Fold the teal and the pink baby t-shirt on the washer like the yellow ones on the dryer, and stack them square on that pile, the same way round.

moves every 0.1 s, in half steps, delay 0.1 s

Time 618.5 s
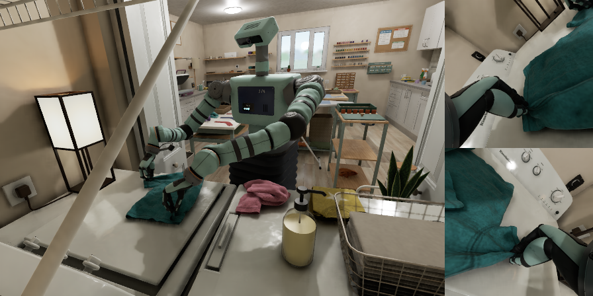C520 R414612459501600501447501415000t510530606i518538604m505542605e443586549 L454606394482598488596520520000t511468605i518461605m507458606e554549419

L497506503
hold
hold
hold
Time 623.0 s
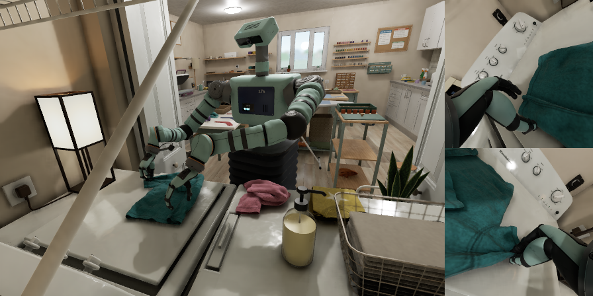C520 R414612459501600501447501415000t510530606i518538604m505542605e442586549 L460602399492599494570510571058t513496604i518426605m503426605e554548418

L512502510505470497500
L511504509505470497500
L509502508504472495500
L505502507504474495500
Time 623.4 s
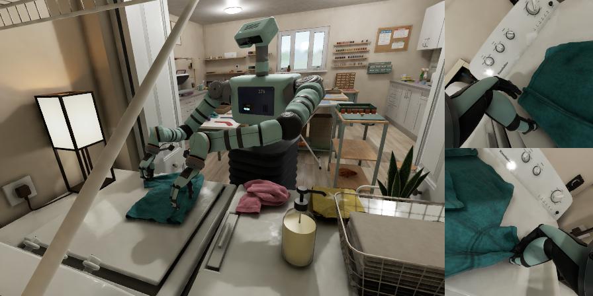C520 R414612459501600501447501415000t510530606i518538604m505542605e442586549 L462603401496600496552505585058t513496604i518426605m503426605e551549420

L505504504504478495500e476496517
L505512504503484497500
L503520503503490500500
L503526503503496500500
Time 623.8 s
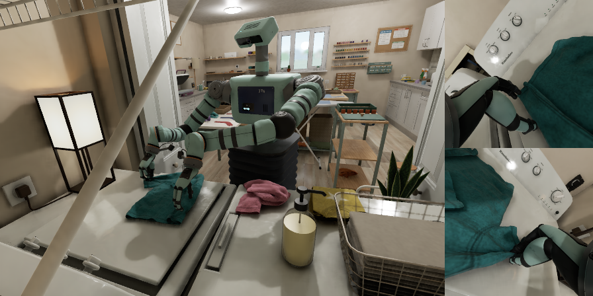C520 R414612459501600501447501415000t510530606i518538604m505542605e443586549 L463605401499600499537502593058t513496604i518426605m503426605e547549424

L503524500501498498500
L502514501
hold
hold
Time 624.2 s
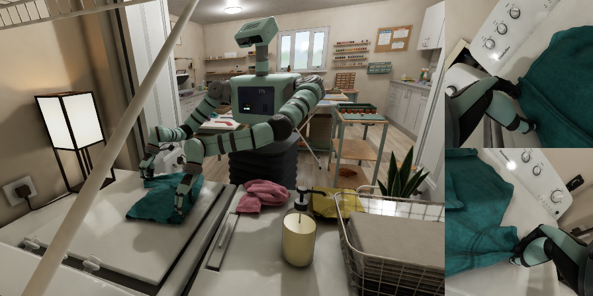C520 R414612459501600501447501415000t510530606i518538604m505542605e443586549 L463610402500600500535500594058t513496604i518426605m503426605e546552426

hold
L503500500
L503502500
L503504500
L502504501
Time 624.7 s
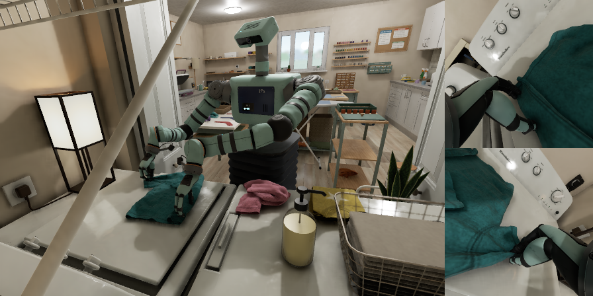C520 R414612459501600501447501415000t510530606i518538604m505542605e443586549 L463611402500600500535500594058t513496604i518426605m503426605e546552426

L502506501
L502506501
L503506503
hold
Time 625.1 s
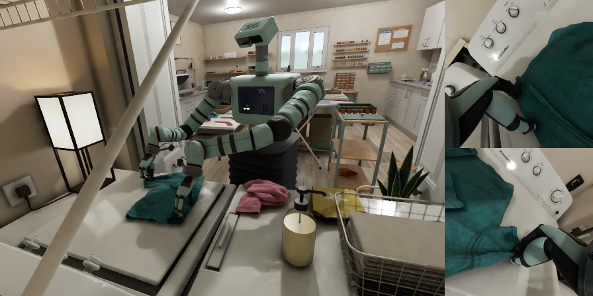C520 R414612460501600501447501415000t510530606i518538604m505542605e443586549 L463612402500600500535500594058t513496604i518426605m503426605e545553426

L503506500
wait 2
Li500500501
Lm501501500
hold
Lt500499500
L503494503
